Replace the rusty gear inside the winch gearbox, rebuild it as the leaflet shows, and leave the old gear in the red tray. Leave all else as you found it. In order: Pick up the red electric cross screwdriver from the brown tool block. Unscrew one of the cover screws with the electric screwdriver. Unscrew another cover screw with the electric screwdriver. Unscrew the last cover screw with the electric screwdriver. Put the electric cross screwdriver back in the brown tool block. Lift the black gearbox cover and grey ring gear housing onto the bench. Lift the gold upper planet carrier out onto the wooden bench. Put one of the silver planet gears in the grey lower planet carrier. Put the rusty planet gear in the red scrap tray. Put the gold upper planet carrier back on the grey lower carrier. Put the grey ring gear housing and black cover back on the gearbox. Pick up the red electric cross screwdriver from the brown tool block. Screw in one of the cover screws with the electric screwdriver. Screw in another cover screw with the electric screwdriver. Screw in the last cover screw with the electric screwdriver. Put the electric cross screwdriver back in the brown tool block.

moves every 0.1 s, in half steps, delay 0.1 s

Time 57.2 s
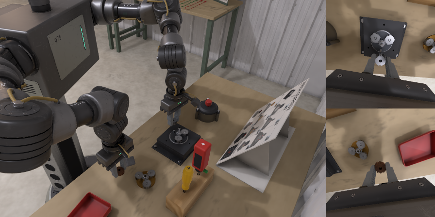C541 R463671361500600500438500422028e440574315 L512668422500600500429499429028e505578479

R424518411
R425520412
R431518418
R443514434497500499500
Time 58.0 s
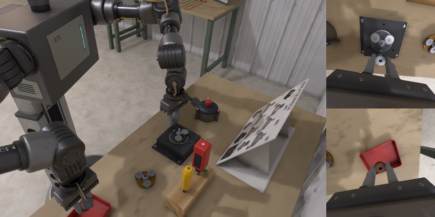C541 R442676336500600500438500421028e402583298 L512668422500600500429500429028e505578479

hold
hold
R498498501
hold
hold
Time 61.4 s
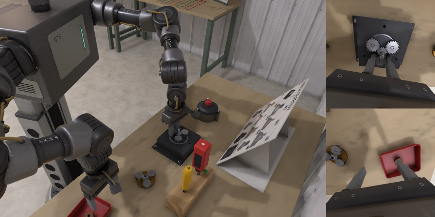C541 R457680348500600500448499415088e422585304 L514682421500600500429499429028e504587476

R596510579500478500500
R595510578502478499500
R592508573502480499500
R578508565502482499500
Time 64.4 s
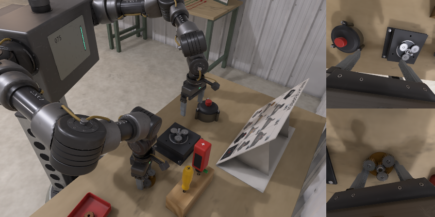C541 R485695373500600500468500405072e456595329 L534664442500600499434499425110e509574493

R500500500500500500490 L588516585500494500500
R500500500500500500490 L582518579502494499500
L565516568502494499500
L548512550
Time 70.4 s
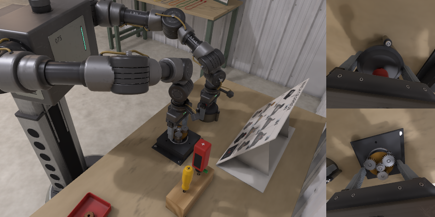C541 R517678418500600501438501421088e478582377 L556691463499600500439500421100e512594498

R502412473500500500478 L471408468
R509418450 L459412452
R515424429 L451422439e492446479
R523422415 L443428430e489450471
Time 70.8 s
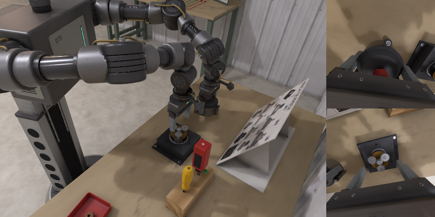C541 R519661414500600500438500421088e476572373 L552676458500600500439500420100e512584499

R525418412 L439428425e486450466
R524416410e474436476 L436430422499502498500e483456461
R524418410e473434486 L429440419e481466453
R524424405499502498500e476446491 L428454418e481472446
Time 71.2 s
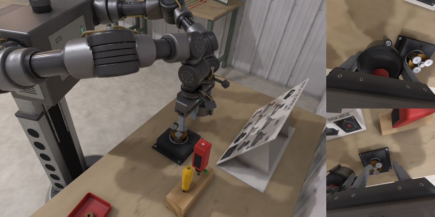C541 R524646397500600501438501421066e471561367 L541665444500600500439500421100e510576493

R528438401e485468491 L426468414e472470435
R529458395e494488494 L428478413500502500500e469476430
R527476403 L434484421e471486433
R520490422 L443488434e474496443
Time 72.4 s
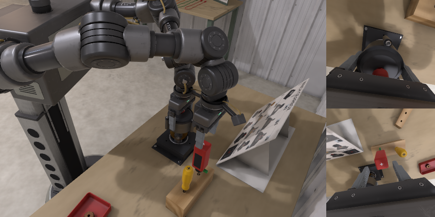C541 R533633367500600501437501422066e469555365 L519662417500600500438500421100e501573473

hold
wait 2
R496498500
R494498501 L497488502
R494496501
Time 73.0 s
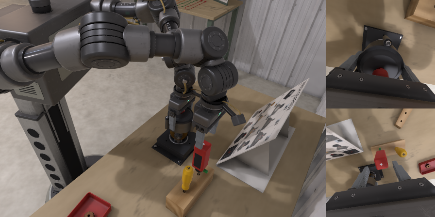C541 R533633367500600500437501422066e469555365 L519662417500600500438500421100e501573473

hold
hold
hold
R495518503 L496500500500498500500
R491538505498498501500 L496512500
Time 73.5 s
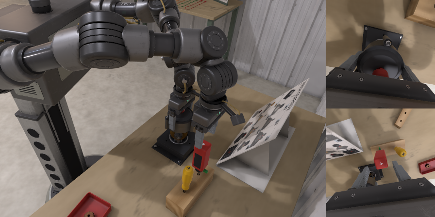C541 R533633367500600500437501422066e468555365 L519662417500600500438500421100e501573473

R491558505 L496518500
R495566503 L498516501
R497572502 L498514501
R498570501 L498516501
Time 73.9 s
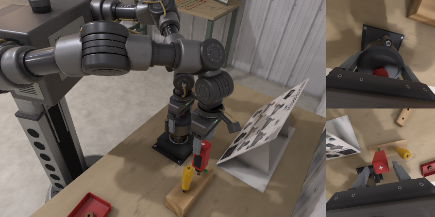C541 R532643368499600500438499421066e470560362 L519666417500600500439500421100e502576473

R498558501 L498516501
R497548499 L497518502
R497536502 L496520500
R497528502 L496520500
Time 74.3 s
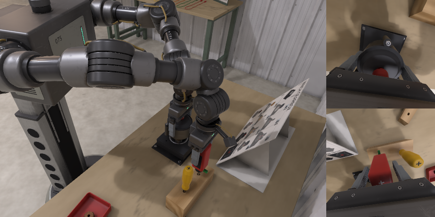C541 R532655368500600500438500421066e471568360 L519672417500600500439500421100e502580472

R497516502 L497520499
R497506499500500500460 L497520502
R497498499500500500460 L498516501
R498496501500500500460 L498510501
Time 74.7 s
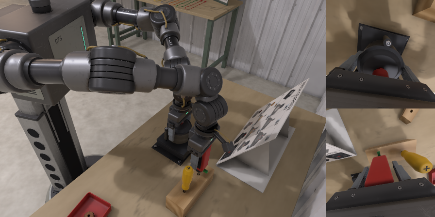C541 R532659368500600500438500421062e472570360 L519678417500600500439500421100e502584471

R497496502500500500460 L497502499
R497496502500500500490
R497496502502500499490 L497492502
R497496502502500499490
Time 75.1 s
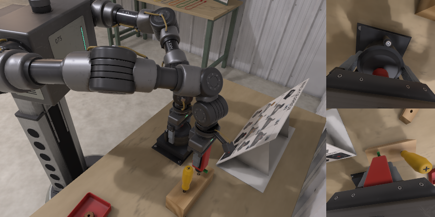C541 R532659368499600500438499421042e472570360 L519680417500600500439500421100e502586471

hold
hold
R497496502500500500500
hold
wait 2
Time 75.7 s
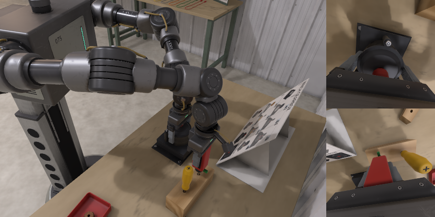C541 R532659368500600500438500421042e472570360 L519680417500600500439500421100e502586471

hold
hold
R498494504
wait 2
L497500502500498500510
hold
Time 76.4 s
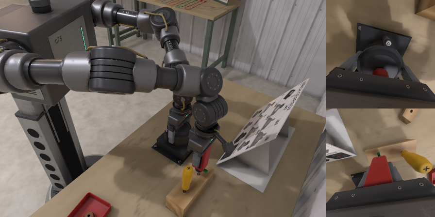C541 R532659368500600500438500422042e472570360 L519680417500600500439500421100e502586471

hold
L498500501
R498484501 L500490500
R498460501 L500468500e498470501
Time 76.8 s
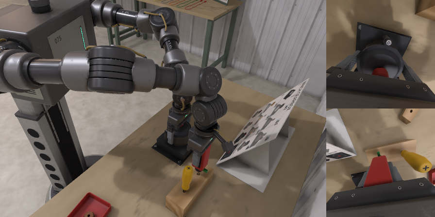C541 R532659368500600500438500421042e472570360 L518680417500600500439500420110e502586471

R498432501 L498438501
R498406501 L497416502
R497396502 L495410503494498501500
R498394501 L493412504483494506500
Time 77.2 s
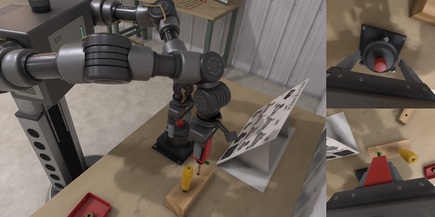C541 R532646368500600500438500421042e470564361 L518669417500600500440500420110e502579472

R494410509500490500500 L488428507465488512460
R489428521500472500500 L485444509448484518460
R478454537498454501500 L479458515436480526460
R469476549498436501500 L477458516429478530460
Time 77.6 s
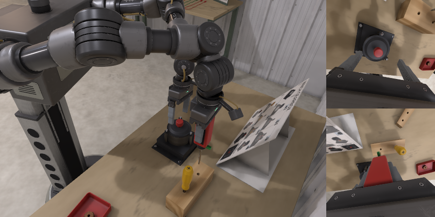C541 R530630370500600501447500415042e467553364 L516656417493597475447475419094e508573490

R463490558500426500500 L476456515427478534460
R460494560502418499500 L476452515426480536460
R457496560502416499500 L476452515430482539460
R456496562500414500500 L477454516433484539460e470608631
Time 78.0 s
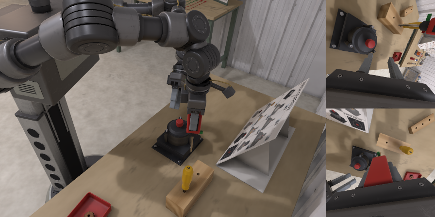C541 R523628381500600500494500400042e464546363 L512647420482571432468431435037e513589525

R457496564500414500500 L482458516439488535471
R457496564501414502500 L487468517451492528500
R459496563501414502500 L491478512468496517500
R458496561501414502500 L495490503485498509500
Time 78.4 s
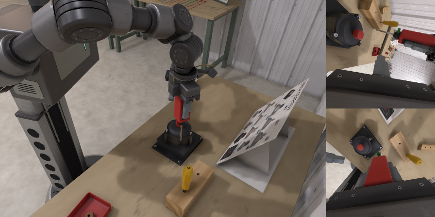C541 R515628393500600500550500413042e460540365 L509639424476539411488408463000e508607545

R458496561502416499500 L496498498
R459496559502418499500
R464496553500428500500
R471496541500444500500
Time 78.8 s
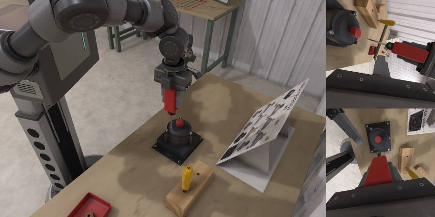C541 R507628405500600500588500453042e458535369 L508639424476535409491406467000e506610548

R482496528500464500500
R491498512501482502500
hold
hold
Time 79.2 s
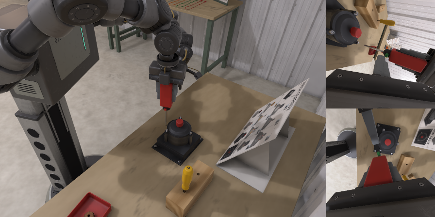C541 R504628409500600500596500474042e458533372 L508639424476534409491406467000e506610548

hold
hold
hold
R500498500
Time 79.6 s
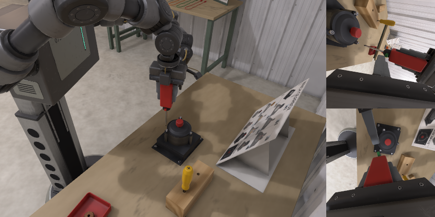C541 R504628409500600500596501474042e458533372 L508639424476534409491406467000e506610548

R502500499
hold
hold
hold
L496498486
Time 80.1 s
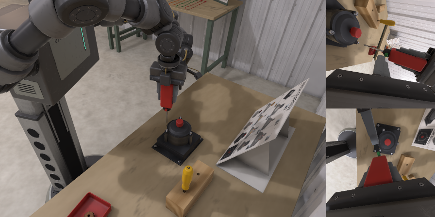C541 R505628409499600500596501473042e458533372 L508639424476534409491406467000e506610548

L494498471500502500500
L492498465
L493500469
L492500476
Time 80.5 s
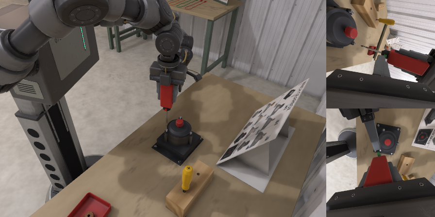C541 R505628409500600500596501473042e458533372 L507639419475534410491406467000e507611544

L493498481
L494498487
L498498497
L503500517
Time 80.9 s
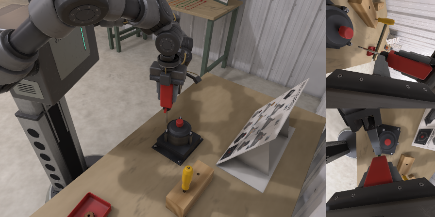C541 R505628409499600500596501473042e458533372 L506639416475534410491406467000e508611540

L508500535
L512500546
L512500546
L509500530
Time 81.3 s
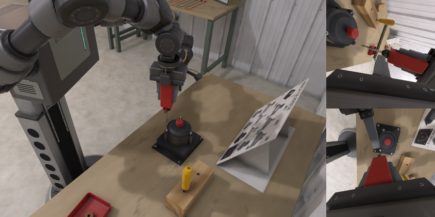C541 R505628409500600500596501473042e458533372 L508639422475534410491406467000e507611545

hold
hold
hold
hold
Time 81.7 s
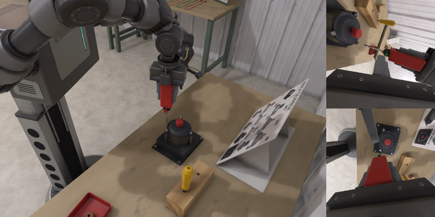C541 R505628409499600500596501473042e458533372 L509639424475534410491406467000e506610548

L498498501
hold
R499502503 L497502511506500499540
R501512506 L495508529520500495540
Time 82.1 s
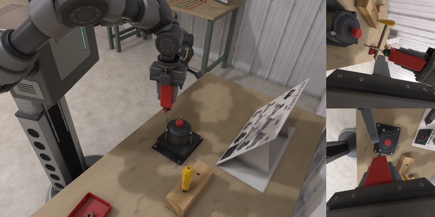C541 R505628409500600500596501473042e458533372 L509639425475535410491406467000e506610548

R503520508 L489516558539500490540
R501522506e507510507 L486522584554500485540e505406520
R501520502 L484526604566500481540
R499518498 L483526614573500478500
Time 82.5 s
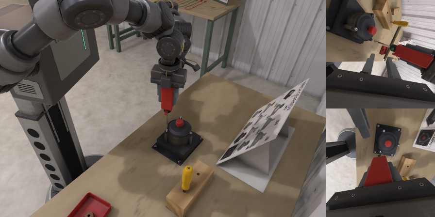C541 R505632410499600500596501473042e460535373 L507642437478559422485419443041e506601551

R499516498 L484524618576500479500
R499516498 L485524620579500479500
R498514501 L485522620577502480500
R498516501 L487520616573502481500e503402437
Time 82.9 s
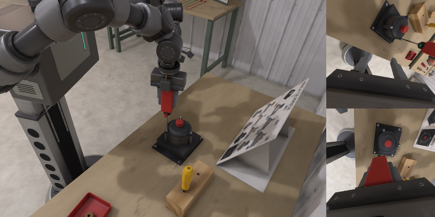C541 R505635410500600500596500473042e461537373 L504647459489590459476457413059e507581550

L490516602565500483500e498402433
L495510579551500487500e494412438
L498506550532500492500e493442455
R502516499 L501502525517500497500
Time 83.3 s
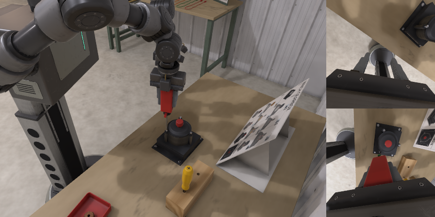C541 R505635410500600500596500473042e461537373 L501650477499600495474495404059e507564539

hold
hold
hold
R500516500
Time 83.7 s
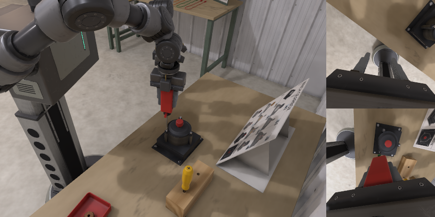C541 R505635410500600500596500473042e461537373 L501650479500600500474500403059e507560536

hold
R500516500
hold
hold
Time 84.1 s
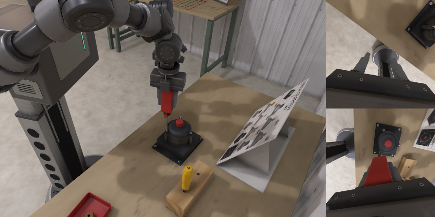C541 R505635410500600500596500473042e461537373 L501650479500600500474500403059e507560536

hold
R500516500
R500516500
hold
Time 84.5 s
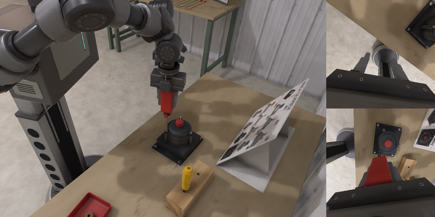C541 R505635410500600500596500473042e461537373 L501650479499600500474500403059e507560536

hold
R500516500
R500516500
hold
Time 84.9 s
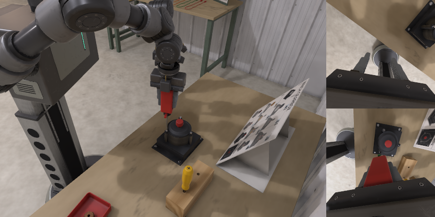C541 R505635410500600500596500473042e461537373 L501650479499600500474500403059e507560536

hold
R500516500
hold
hold
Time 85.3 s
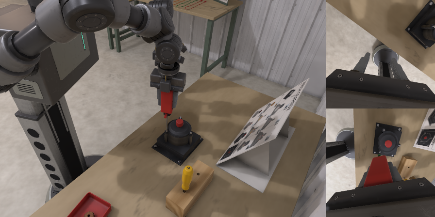C541 R505636410500600500596500473042e461537373 L501650479500600500474500403059e507560536

hold
hold
L505504497
hold
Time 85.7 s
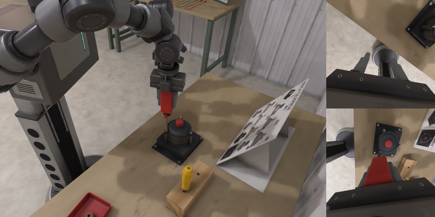C541 R505636410500600500597499475042e461537373 L501650479500600500474500403059e507560536

R502514499
hold
hold
R502512499
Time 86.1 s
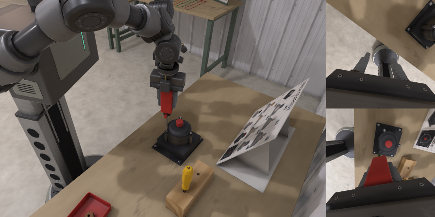C541 R505636410500600500597499475042e461537373 L502650478500600500474500403059e507561535

R502506499
R502500499
R500496500503500501500
R500490500502496499500
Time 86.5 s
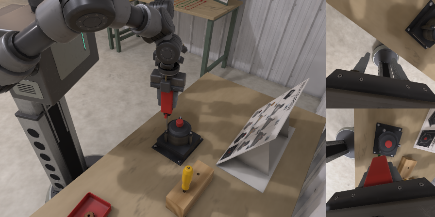C541 R505636410500600500597500475042e461537373 L502650478499600500474500403059e507561535

R500476500
R500460504
R506462513500502500500
R511474526
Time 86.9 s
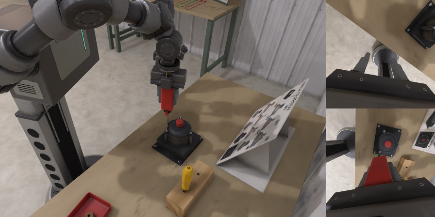C541 R505631411500600501597500477042e459535373 L502650478499600500474500403059e507561536

R526486545498504501500
R538492561500504500500
R550496570500504500500
R556500569
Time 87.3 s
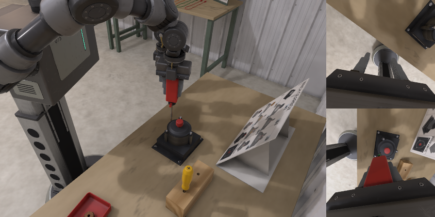C541 R511629419500600500597500474042e461535381 L502650478499600500474500403059e507561535

R549504552
R538508535 L500500500
R519514516
R509522506
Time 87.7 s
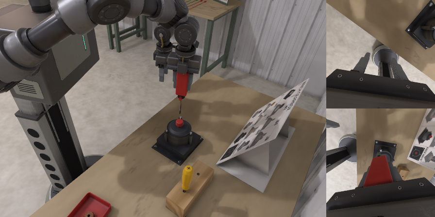C541 R520630429500600500596501474042e465541394 L502650479499600500474500403059e507561535

R502522499
R500522500e512522493
R498520501
R498520501
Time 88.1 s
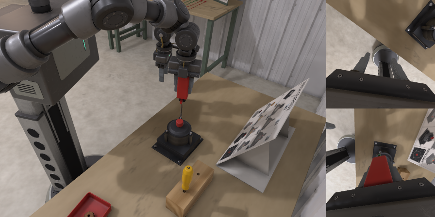C541 R520635429500600500596500474042e467544395 L502650478499600500474500403059e507561536

R498518501
R500518500
hold
hold
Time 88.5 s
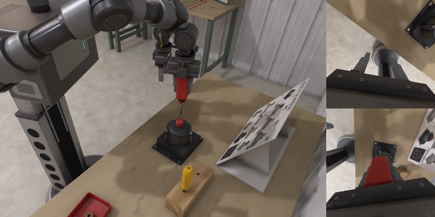C541 R520635429501600500596499474042e468545395 L501650478500600500474500403059e507561536

hold
R500518500
hold
hold
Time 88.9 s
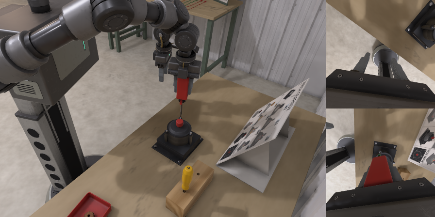C541 R520635429500600500596500474042e468546395 L502650478500600500474500403059e507561536

hold
hold
hold
R501518502
